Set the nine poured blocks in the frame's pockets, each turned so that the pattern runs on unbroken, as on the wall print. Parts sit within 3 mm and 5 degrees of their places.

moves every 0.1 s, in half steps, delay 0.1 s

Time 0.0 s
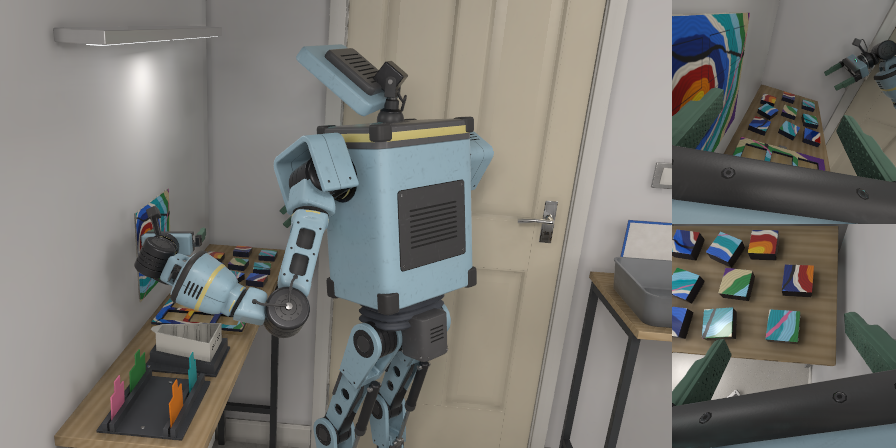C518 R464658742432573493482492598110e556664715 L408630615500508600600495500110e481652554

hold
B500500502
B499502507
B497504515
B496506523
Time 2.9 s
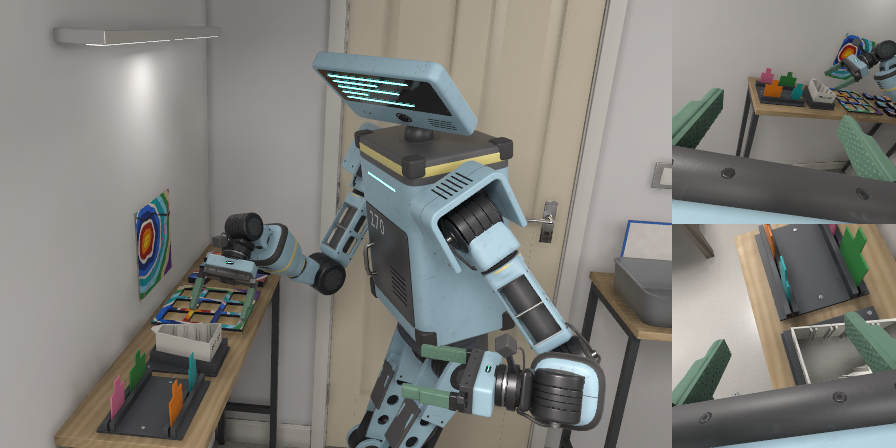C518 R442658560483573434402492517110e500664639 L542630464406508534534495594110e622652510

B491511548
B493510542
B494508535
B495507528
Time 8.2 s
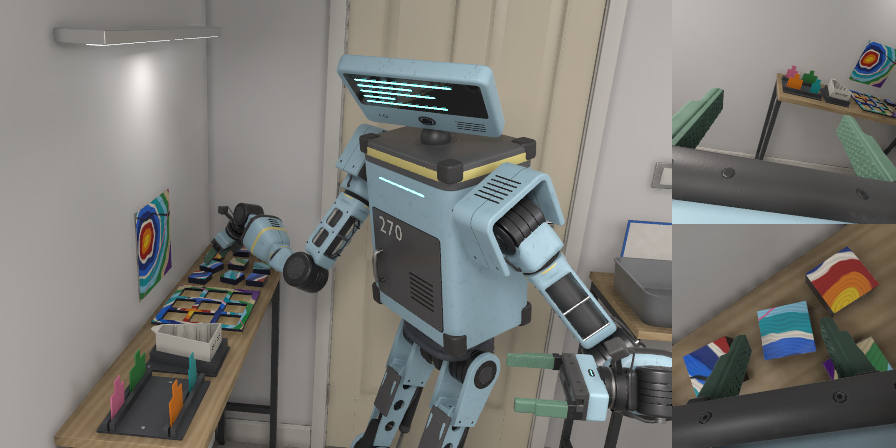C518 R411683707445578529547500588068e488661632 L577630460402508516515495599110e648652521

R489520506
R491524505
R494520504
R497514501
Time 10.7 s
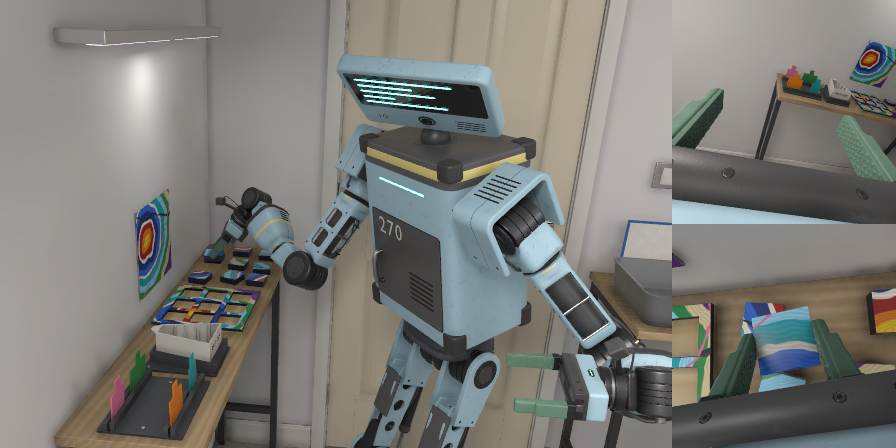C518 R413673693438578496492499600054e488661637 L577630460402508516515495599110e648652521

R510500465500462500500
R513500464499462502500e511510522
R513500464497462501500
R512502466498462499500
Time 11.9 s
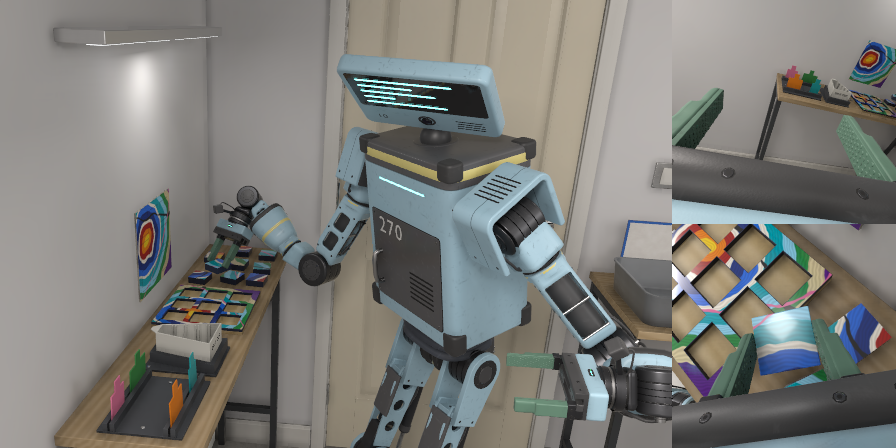C518 R421673670463579450420500559054e497667658 L577630460402508516515495599110e648652521

R512500466499462502500e513496553
R512500466500462500500e506492548
R512498466498464499500e500488543
R512500466498464499500e497486540
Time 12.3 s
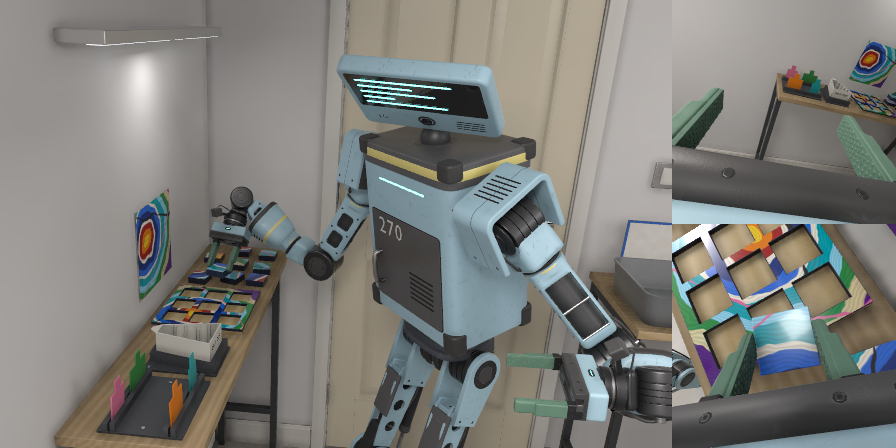C518 R423673663479579442406500534054e500666670 L577630460402508516515495599110e648652521

R511500468499462502500e495484543
R511498468499462502500e493480549
R514498467498462499500e489474552
R512500466498462499500e486470550
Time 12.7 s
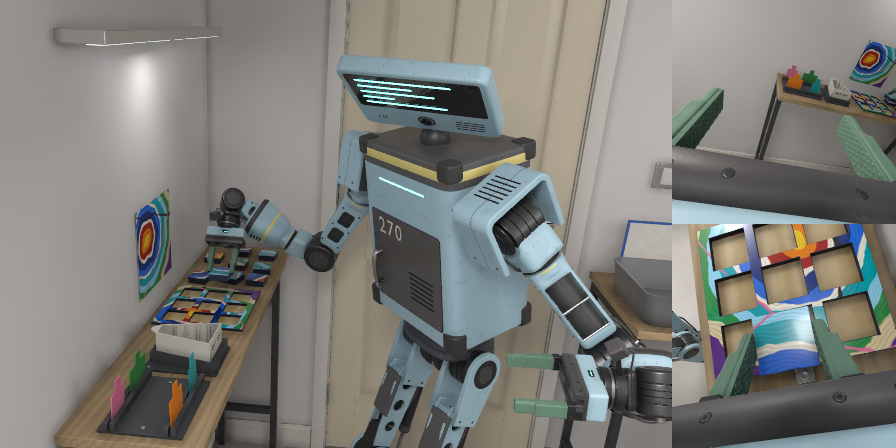C518 R426673655496578438400500507054e499663679 L577630460402508516515494599110e648652521

R512500466500462500500e483466547
R511500468500464500500e478464543
R511498468500464500500e473462539
R512500466498462499500e469460533
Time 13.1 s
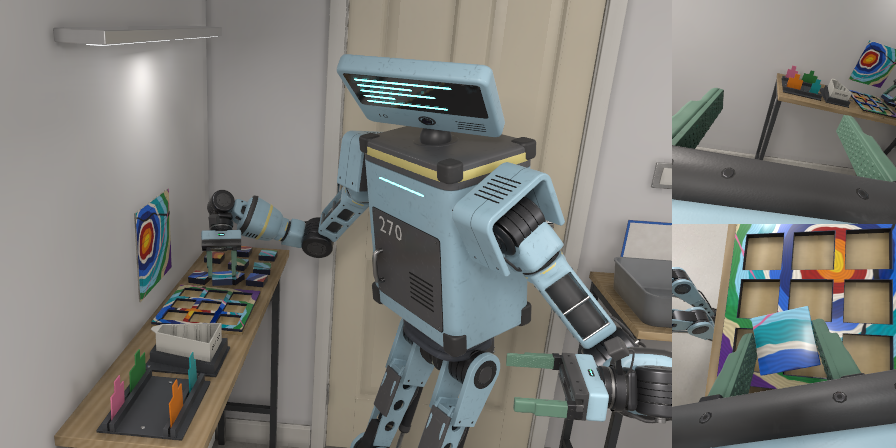C518 R428673648513579440402500478054e495656690 L577630460402508516515495599110e648652521

R512498466497462501500e465458527
R511498468499462502500e464456520
R511500468500462500500e461458512
R511498468500462500500e457460504
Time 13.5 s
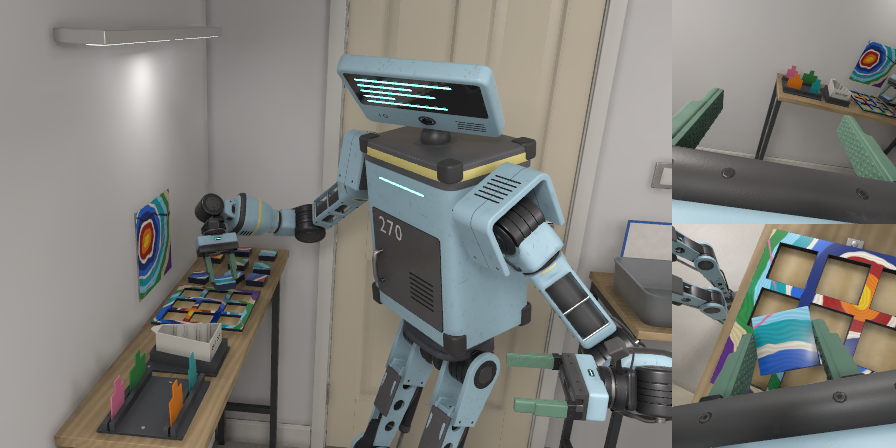C518 R431673641530578446413500451054e487647695 L577630460402508516515495599110e648652521

R511500468500464500500e458464498
R512498466498464499500e458466491
R512498466498462499500e457468482
R511498468500462500500e458472476
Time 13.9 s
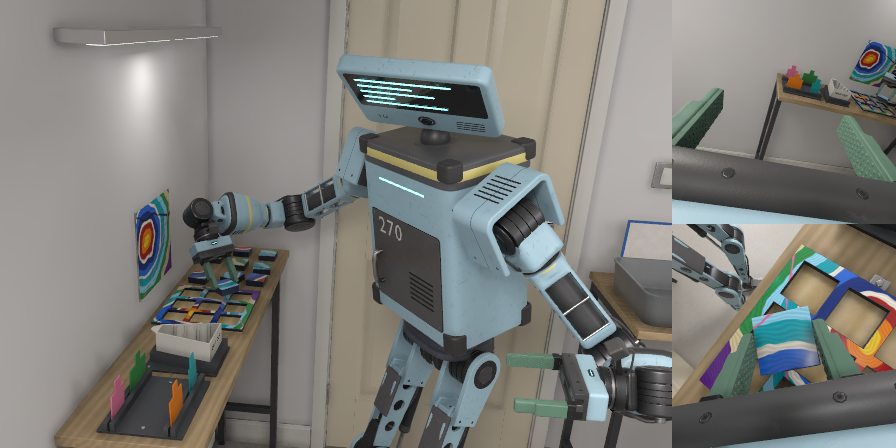C518 R434673634544578456429500429054e478639695 L577630460402508516515495599110e648652521

R509500467499462502500e459474472
R512502466500462500500e463476470
R511498468500462500500e462478465
R511502468500462500500e466480462
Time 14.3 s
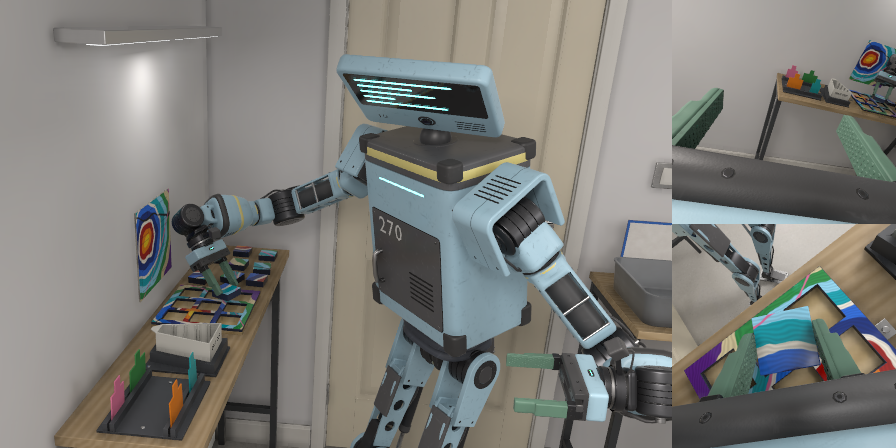C518 R436673626555578470452500412054e470633689 L577630460402508516515495599110e648652521

R512508466500462500500e467480460
R512510466500462500500e468480457
R511512468500464500500e473482456
R509514473500470500500e478484463
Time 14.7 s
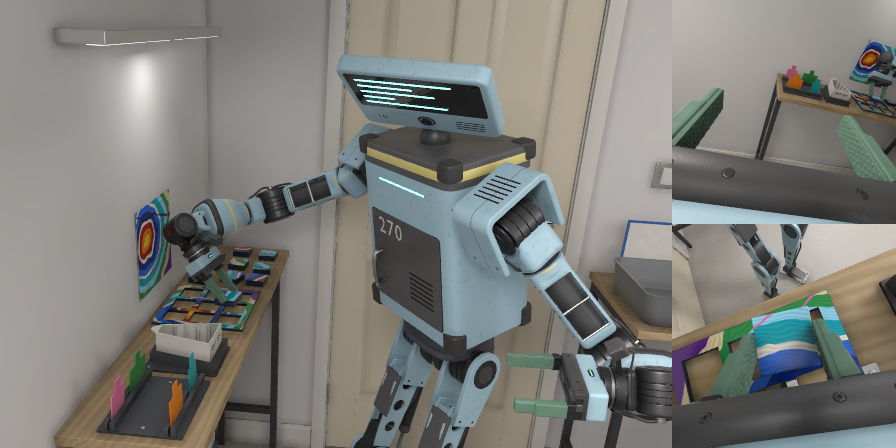C518 R439675619561578487479500402054e462629681 L577630460402508516515495599110e648652521

R505514483500478500500e483488473
R502510490e491494485
hold
R500498500499500502500
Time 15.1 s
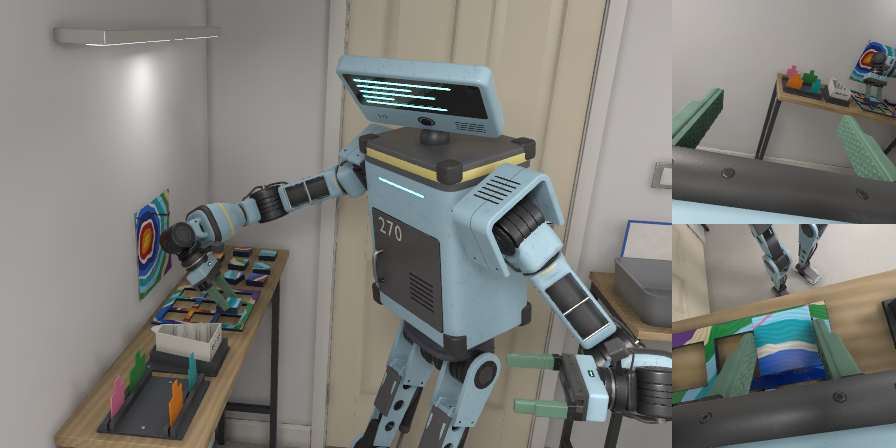C518 R440677616562578495492500400054e459626674 L577630460402508516515495599110e648652521

hold
hold
R499522497499500502500
R499540493500500504500
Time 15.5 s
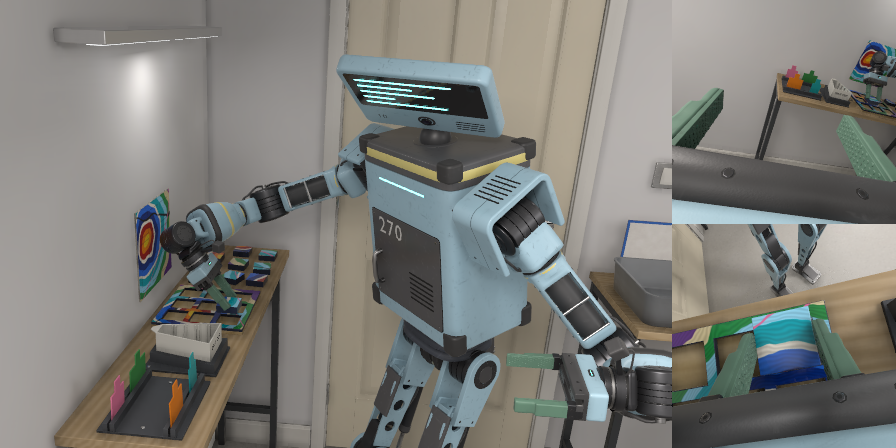C518 R440677616561579495492500400054e459626675 L577630460402508516515495599110e648652521

R500540494
R501528498
R500522500
R500518500500500500510
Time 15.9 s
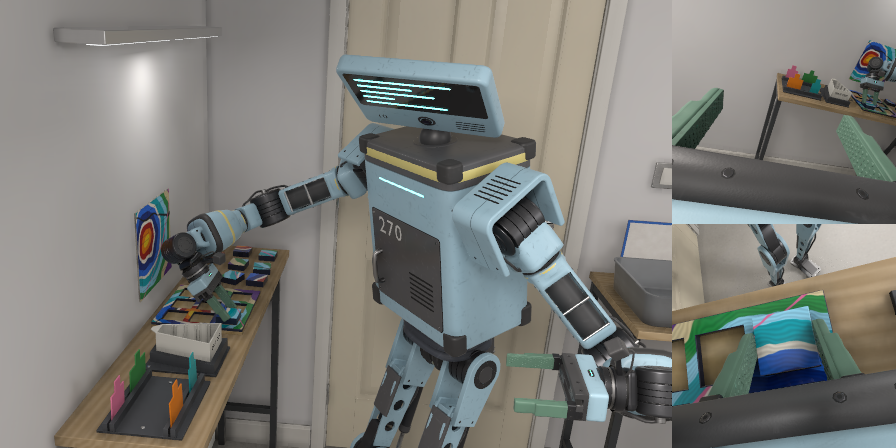C518 R440685615560580495492500400054e459629673 L577630460402508516515495599110e648652521

R500510500500500500507
hold
hold
hold
hold
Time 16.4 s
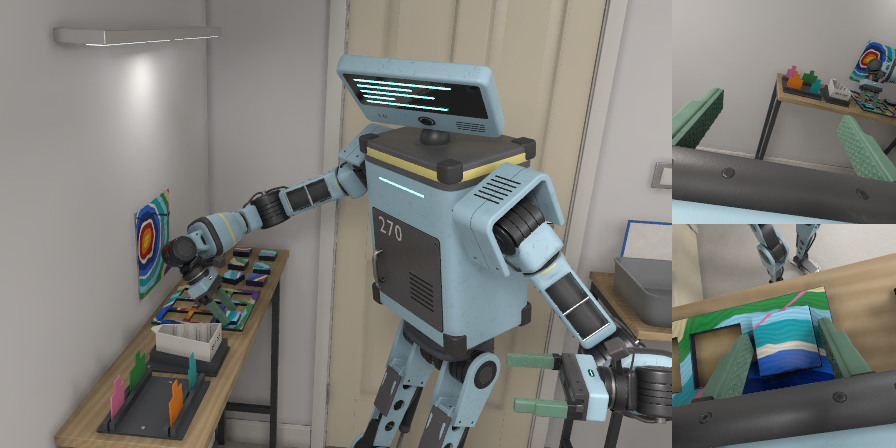C518 R440687615560580495492500400064e460630672 L577630460402508516515495599110e648652521

hold
hold
hold
R500480500
R499460502
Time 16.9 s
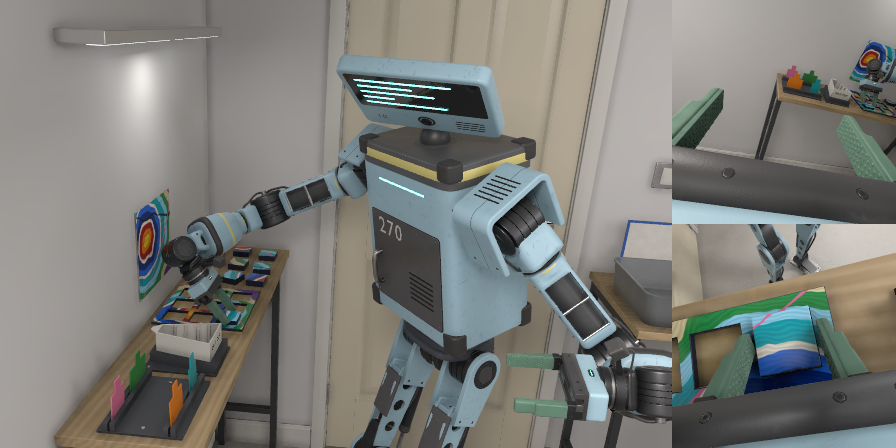C518 R440687615560580495492500400061e460630672 L577630460402508516515495599110e648652521

R496450509500508500500
R496452520500516500510
R491462533501526503500
R489472543501534503500
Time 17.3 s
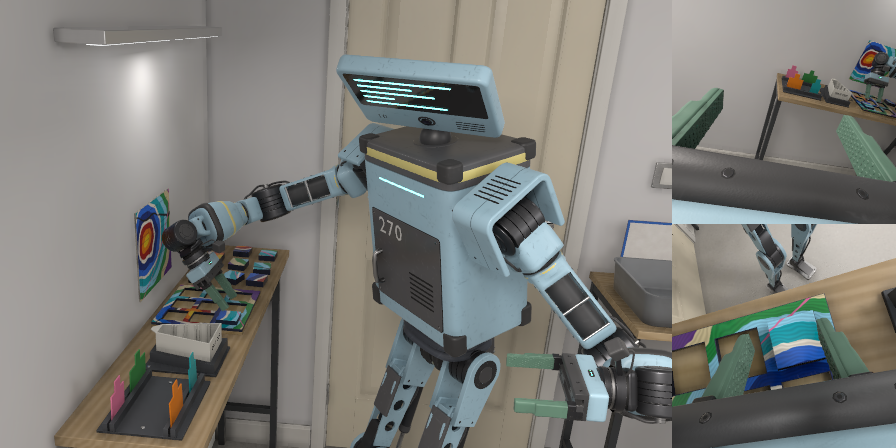C518 R439676619558580489481500402070e460625680 L577630460402508516515495599110e648652521

R489482547501538503500
R487490547500540504500
R487496547500540504500
R489498547501538503500
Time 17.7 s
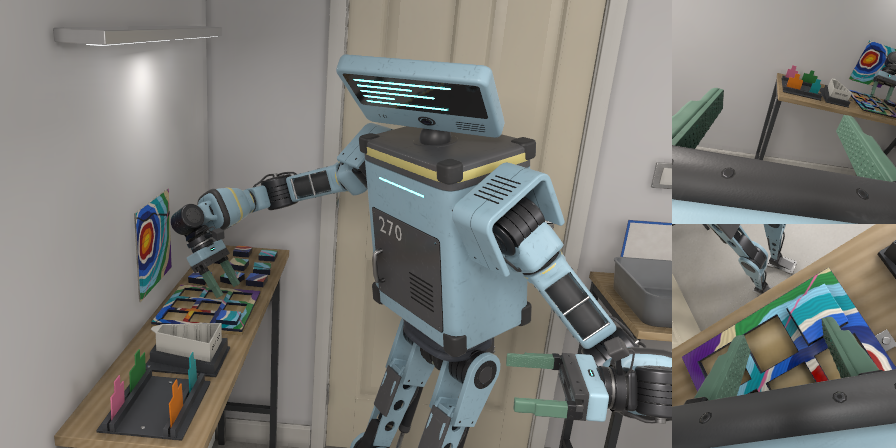C518 R436673628552582475457500410071e464622691 L577630460402508516515495599110e648652521

R489500547503538503500
R487500547503538503500
R487500547503538503500
R487500547503538503500
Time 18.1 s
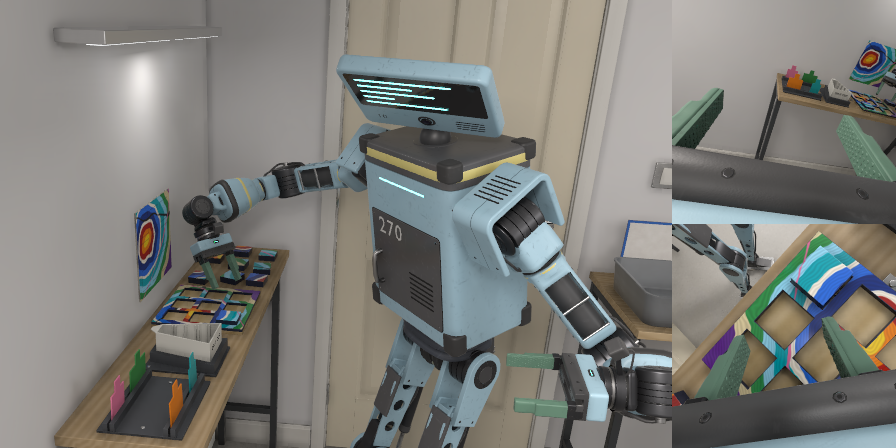C518 R434673638541584463433500426071e471616703 L577630460402508516515495599110e648652521

R487500547501538503500
R487500547502538501500
R489500547504538502500
R488500549504538502500
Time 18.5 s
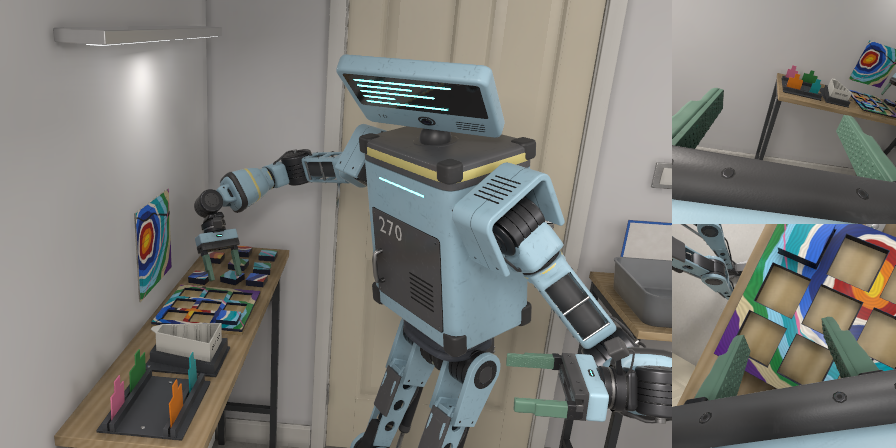C518 R431673648528585455415500447071e477607713 L577630460402508516515495599110e648652521

R488500549504538502500
R486500549504538502500
R486500549504538502500
R487500547504538502500
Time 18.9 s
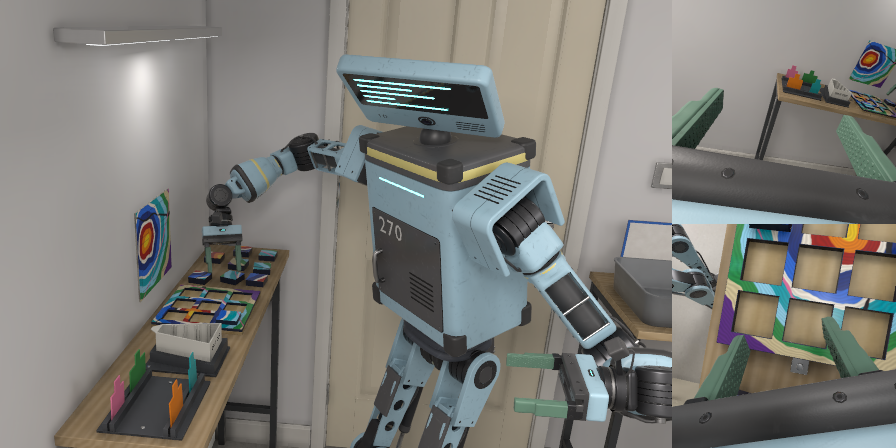C518 R428673658513586451403500474071e482596719 L577630460402508516515495599110e648652521

R489500547504538502500
R488500549504538500500
R488500549504538500500
R487500547504538500500e518470508
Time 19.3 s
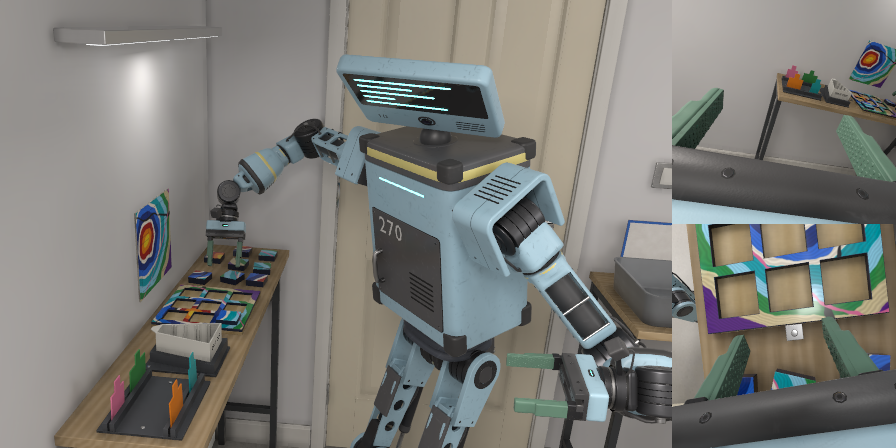C518 R426673669499588452400500502071e486586721 L577630460402508516515495599110e648652521

R487500547504538500500
R487500547504538500500
R488500549504538500500
R488500549504538500500
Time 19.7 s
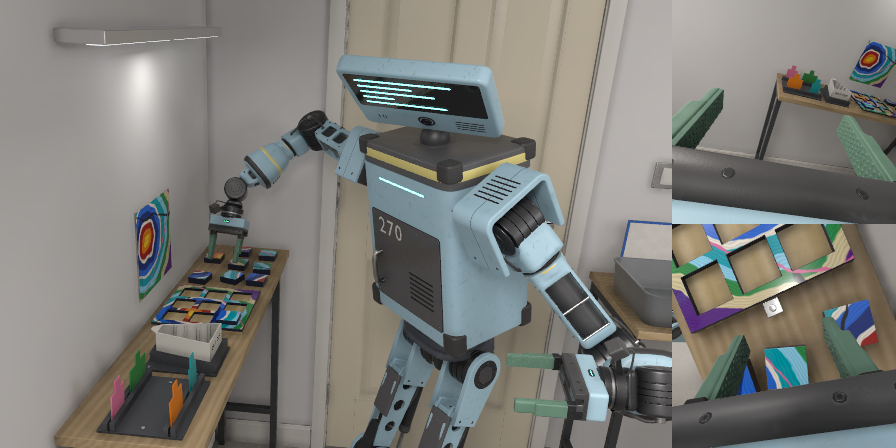C518 R423673679486589457405500531071e490580722 L577630460402508516515495599110e648652521

R488500549504538500500
R488500549503538497500
R489500547503538497500
R488500549503538499500
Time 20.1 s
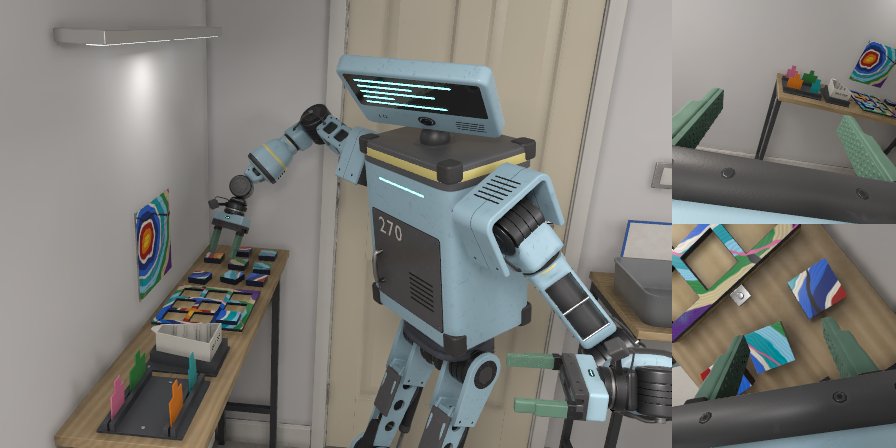C518 R421673689476590464417500556071e491575722 L577630460402508516515495599110e648652521

R488500549503538499500
R488498549503538497500
R489500547503538497500
R489500547503538497500
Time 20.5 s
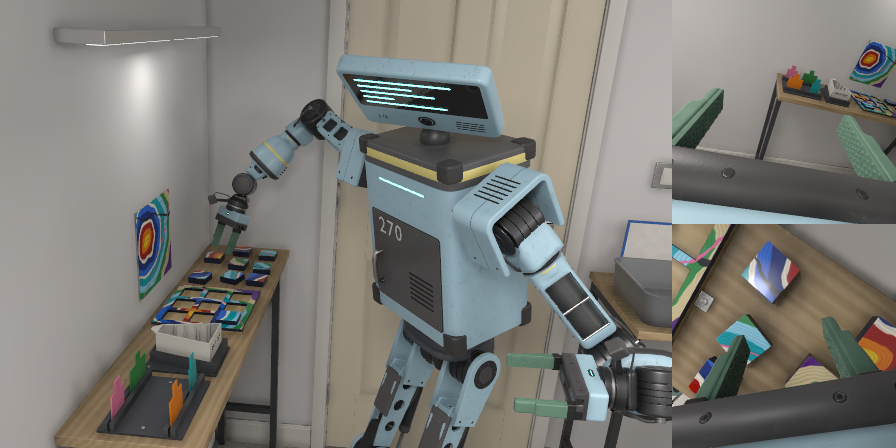C518 R418673700469592474437501577071e491571721 L577630460402508516515495599110e648652521

R488500549503538497500
R488500549503538497500
R489500547502538496500
R488500549502538496500
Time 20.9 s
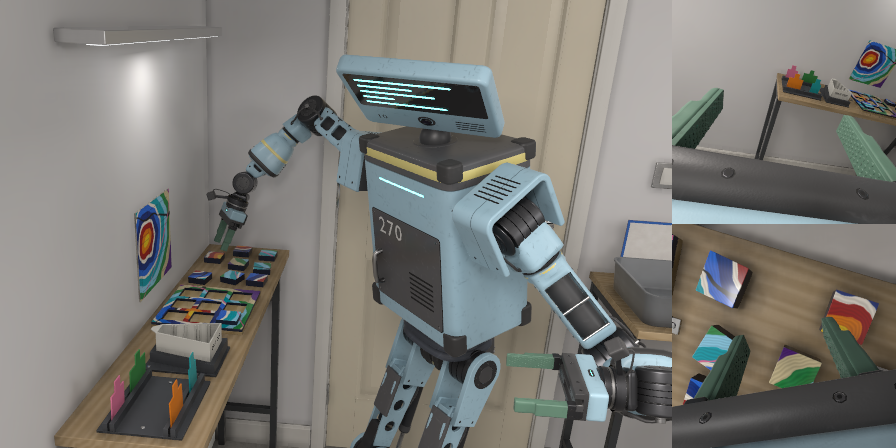C518 R416673710466593485461500592071e489568719 L577630460402508516515495599110e648652521

R488504549502538496500
R488512549502538496500
R488518549501538498500
R491524548501536498500e470512483
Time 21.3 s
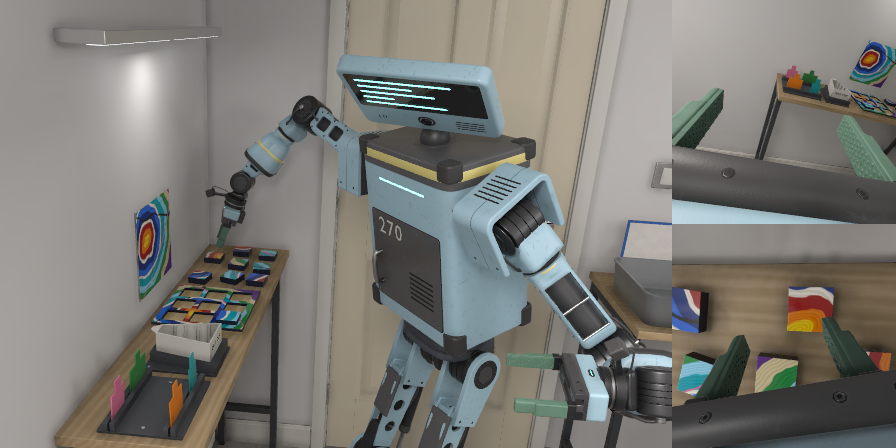C518 R413675720466594496489500599071e486568717 L577630460402508516515495599110e648652521

R493526538501530498500e467512480
R495526528501522498500e473512482
R497516514501512498500e485508489
hold
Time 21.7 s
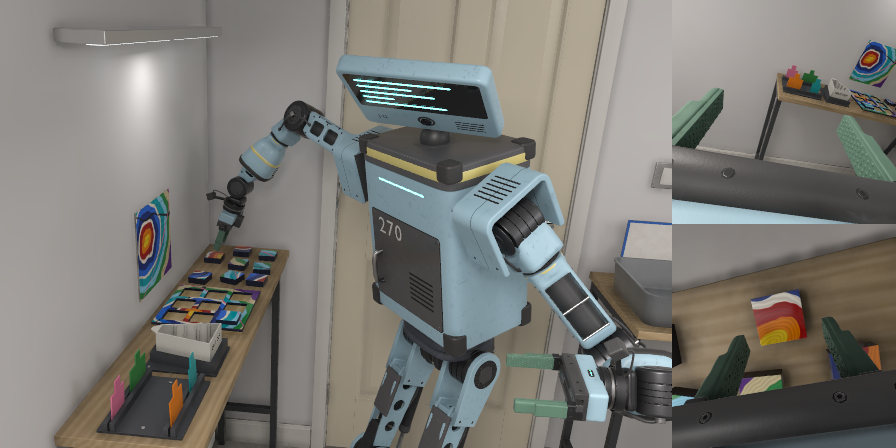C518 R411680728467594503509500600071e480571714 L577630460402508516515495599110e648652521

R502500501
R502500501
R498504499
R489522495
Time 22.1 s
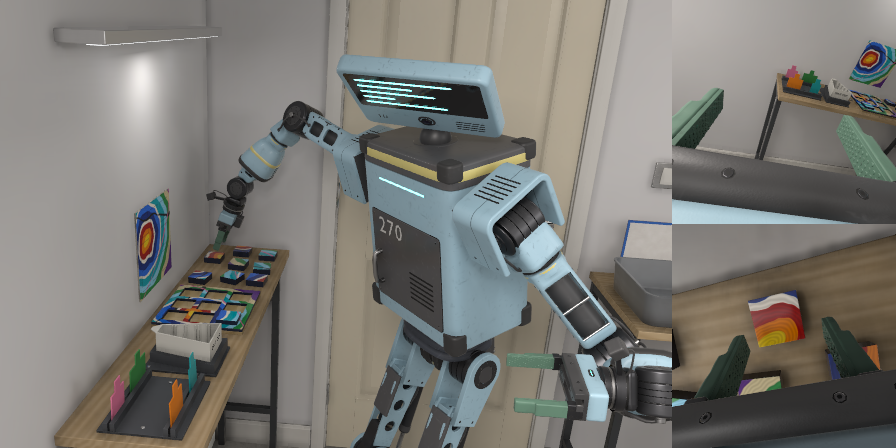C518 R411680728467594503509500600071e479571713 L577630460402508516515495599110e648652521

R480540490500502500500
R483542493
R490532498
R494520500
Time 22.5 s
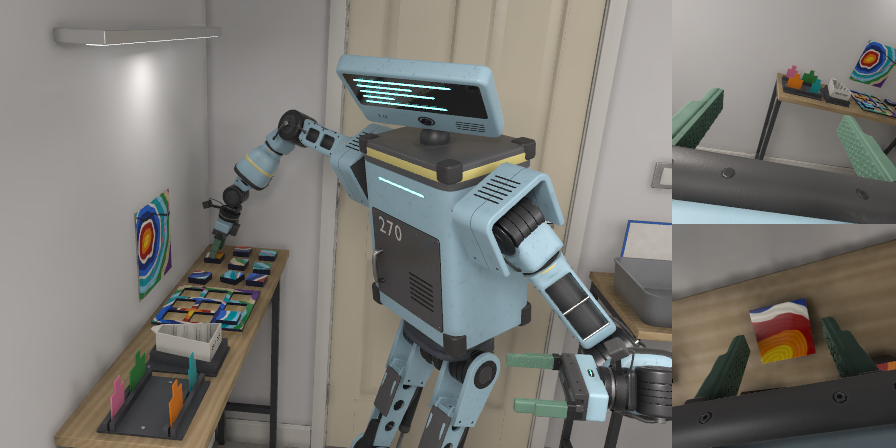C518 R408688727468595503510500599071e476577712 L576630460402508516515495599110e648652521

R496512500
hold
R500502500
hold
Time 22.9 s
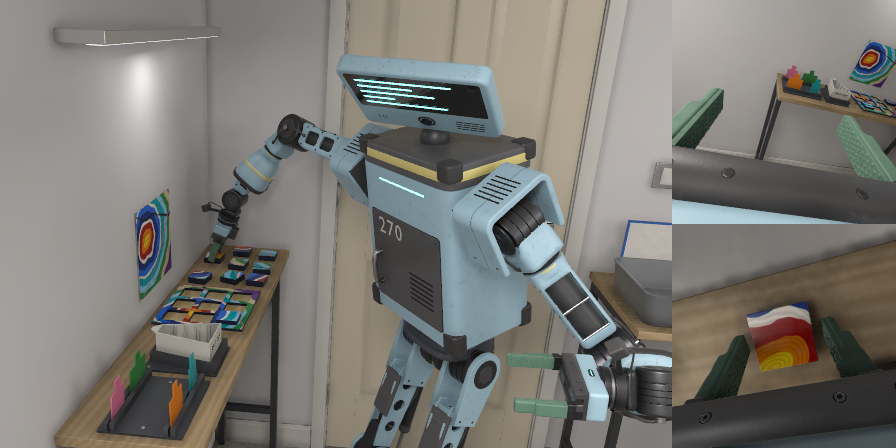C518 R407690727467594503510500599071e475581712 L577630460402508516515495599110e648652521

R500500500500500500473
hold
hold
hold
hold
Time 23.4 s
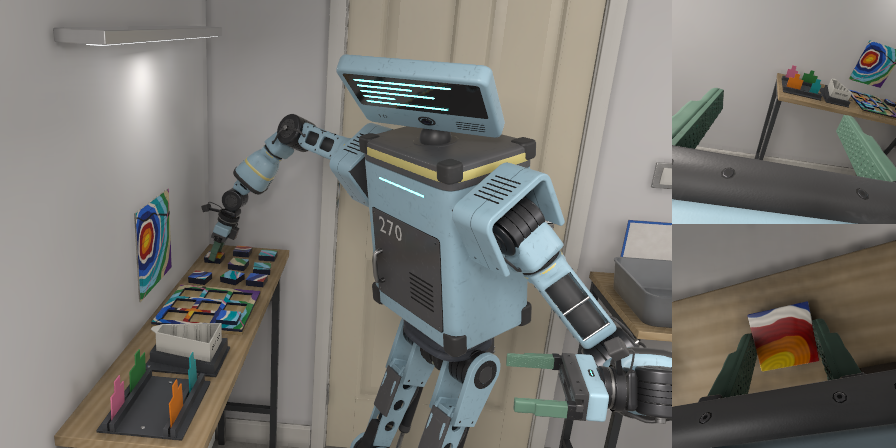C518 R407690727467594503510500599054e475581712 L577630460402508516515495599110e648652521

hold
R500480500
R499458497500498500500
R503442488500492500500
R509442478500484500500
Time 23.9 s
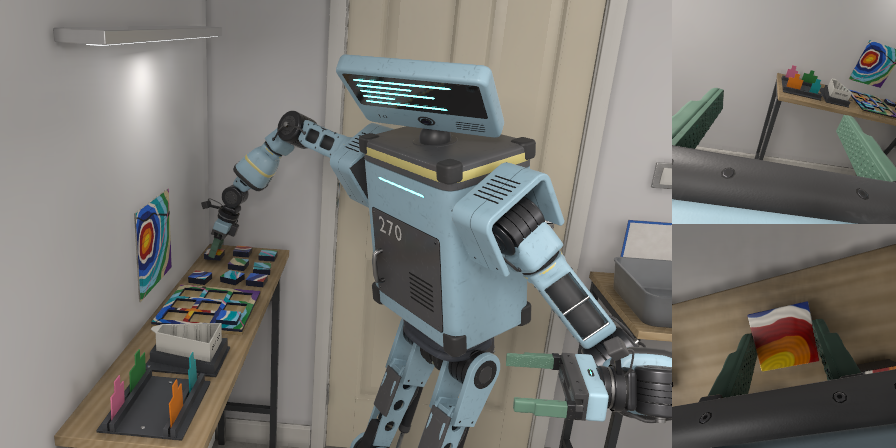C518 R407686726467594503510500600054e476577712 L577630460402508516515495599110e648652521

R514452465500474500500
R518468456501464498500
R520480452501460498500
R517488453500462500500
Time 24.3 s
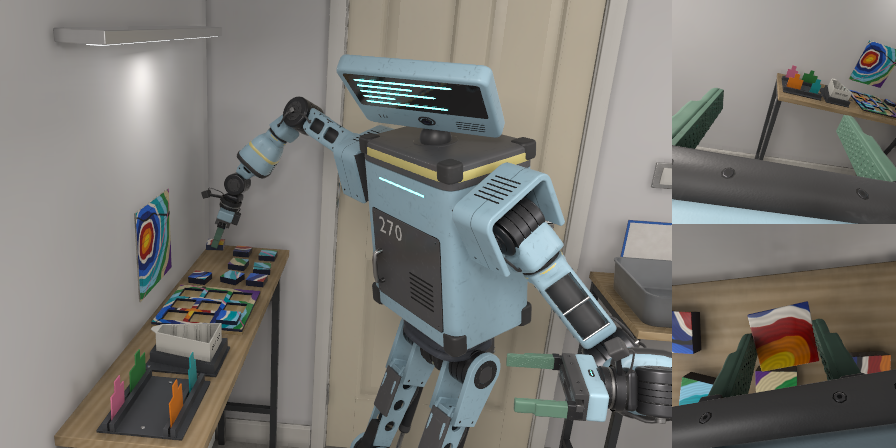C518 R410676720467594498491500600054e480567712 L577630460402508516515495599110e648652521

R516494450498462499500
R516498450498462499500
R518500451500462500500
R517502453500462500500
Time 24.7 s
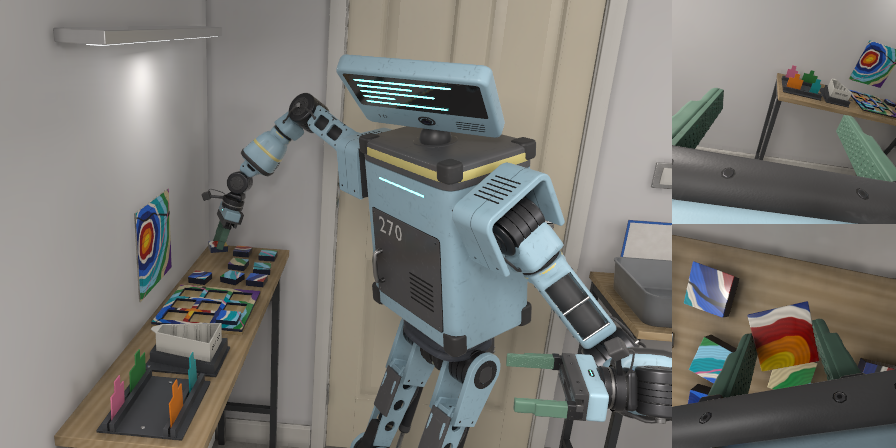C518 R414674709469594488463500593054e484566715 L577630460402508516515495599110e648652521

R515500452498462499500
R515500452498462499500
R516500450500462500500e499504502
R514500450500462500500e498502499
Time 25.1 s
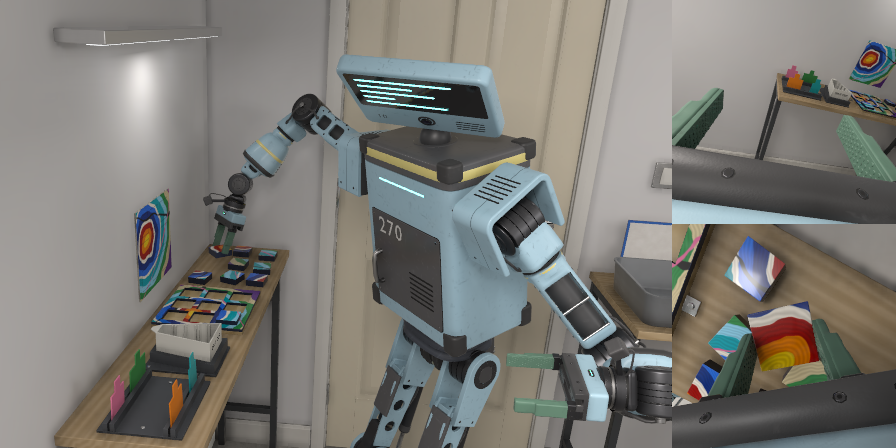C518 R418674699474594480439500579054e486567716 L577630460402508516515495599110e648652521

R514500451500462500500
R514502451498462499500
R511498453498462499500
R513500453501462498500
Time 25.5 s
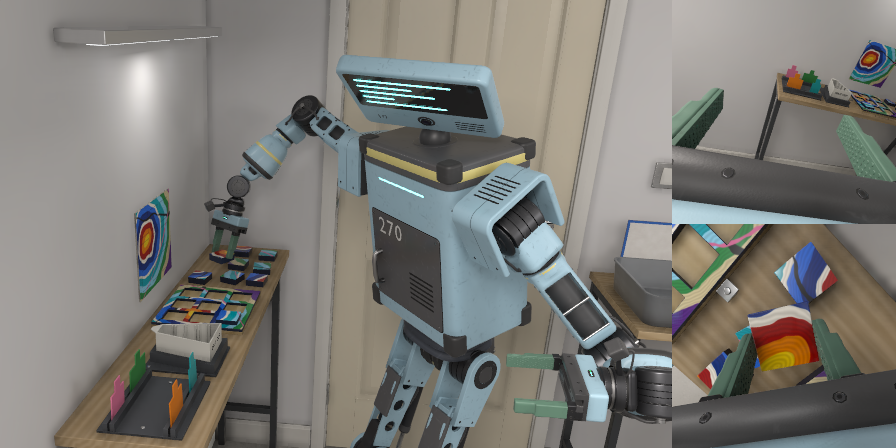C518 R421674689480594473419500558054e485568717 L577630460402508516515495599110e648652521

R511500453500462500500
R511500453500462500500
R509500452500462500500
R508500454500462500500
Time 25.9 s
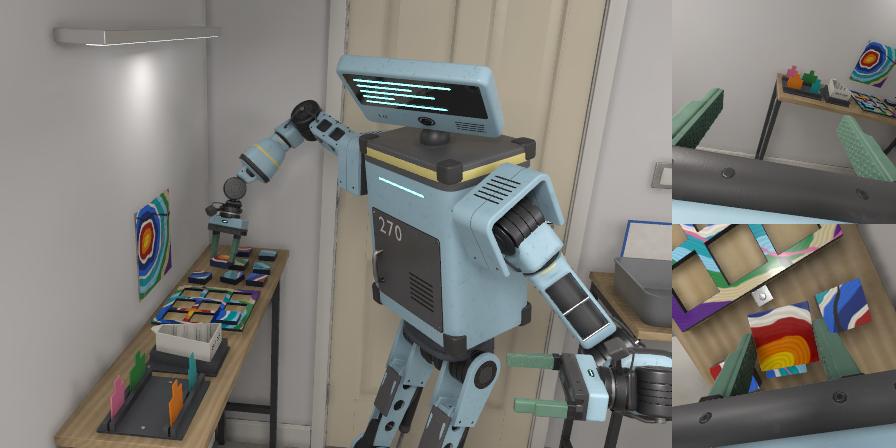C518 R423674678489594469406500533054e484572717 L577630460402508516515495599110e648652521

R506500453498462499500
R506500453498462499500
R506502453500462500500
R505502452500462500500
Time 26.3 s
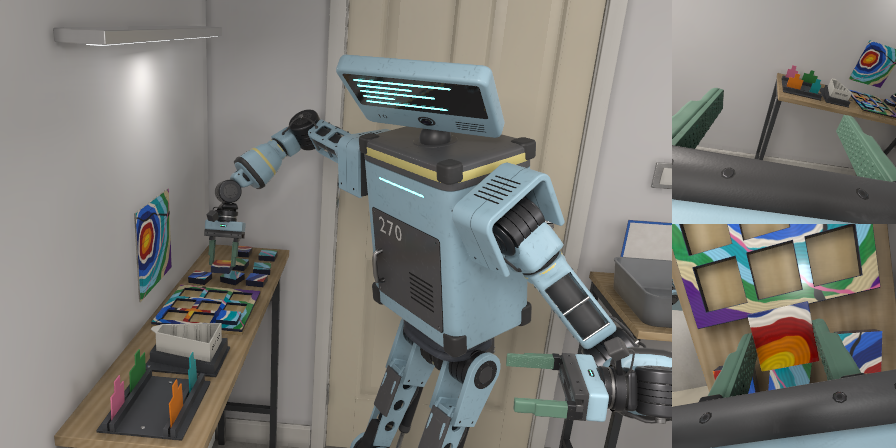C518 R425674668498594467400500504054e483580718 L577630460402508516515495599110e648652521

R504500454498462499500
R503500456498462499500
R502500453500462500500
R501500451500462500500
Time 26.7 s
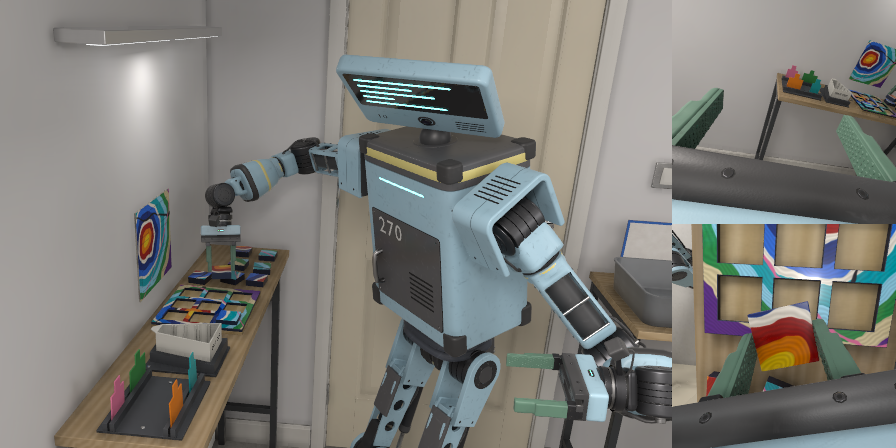C518 R426674659508594467403500476054e484603719 L577630460402508516515495599110e648652521

R501500451500462500500
R500500452501462498500
R499500454500462500500
R499500454500462500500e467528454
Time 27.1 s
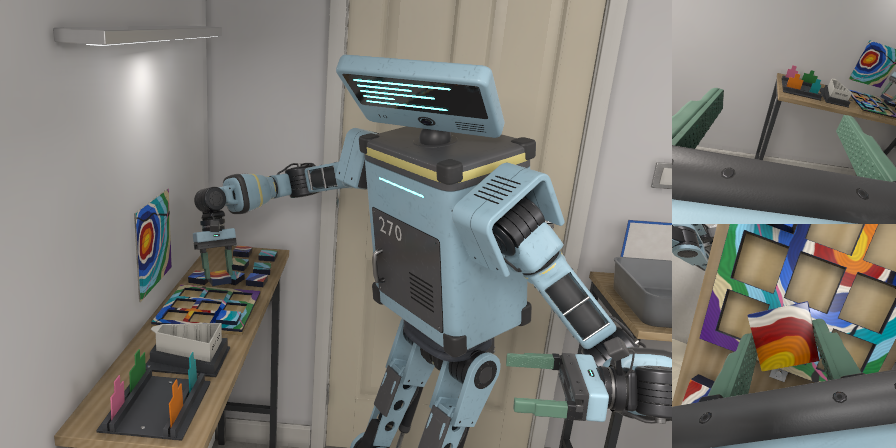C518 R426674649517594471414500449054e479619710 L577630460402508516515495599110e648652521

R498500454500462500500
R496500453500462500500
R497502455500462500500
R497500455500462500500
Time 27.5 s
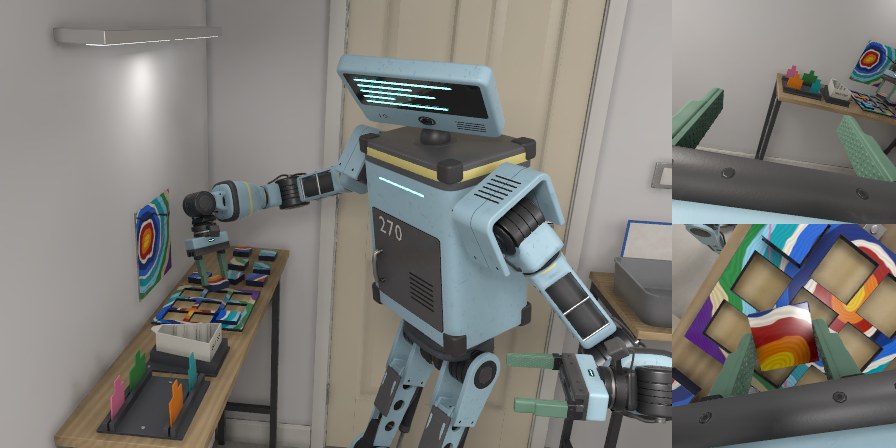C518 R425674639524594477431500427054e472625700 L577630460402508516515495599110e648652521

R495498455500462500500
R493500454500460500500
R492504456500462500500
R495508455500462500500e473498450
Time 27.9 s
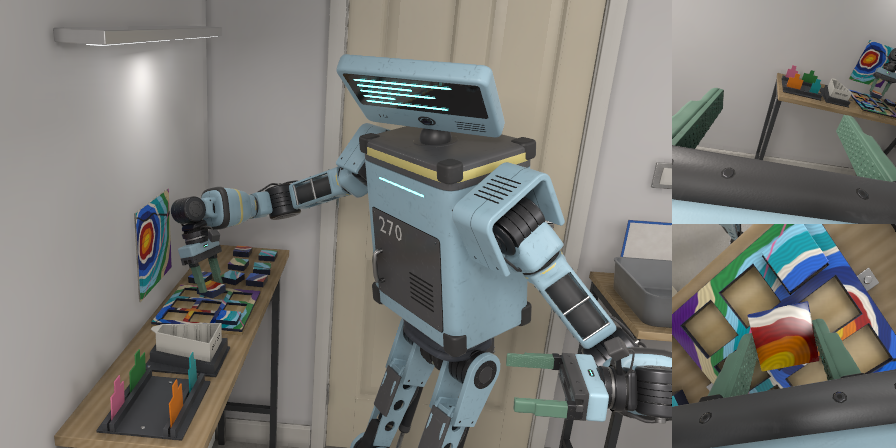C518 R424674629530594485455500411054e466629688 L577630460402508516515495599110e648652521

R495512455499462502500e472490452
R492514458499464502500e478494450
R493516465500470500500e484502455
R495518474500478500500
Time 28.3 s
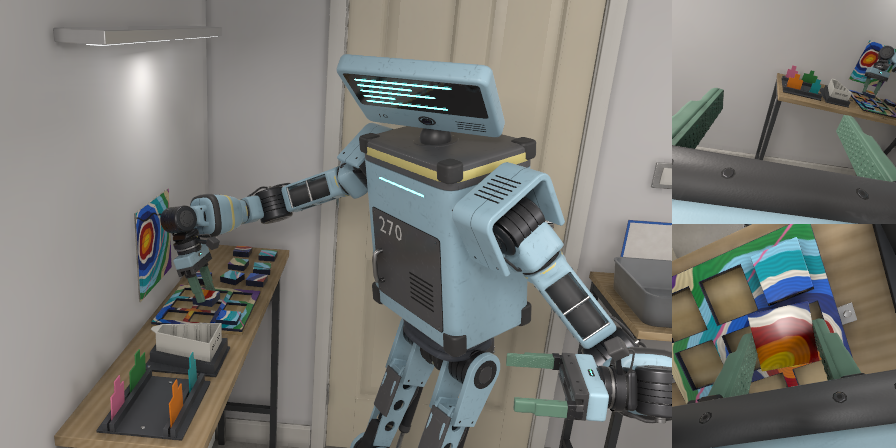C518 R423676620532594494482500402054e461628677 L577630460402508516515495599110e648652521

R499512487500488500500
hold
hold
hold
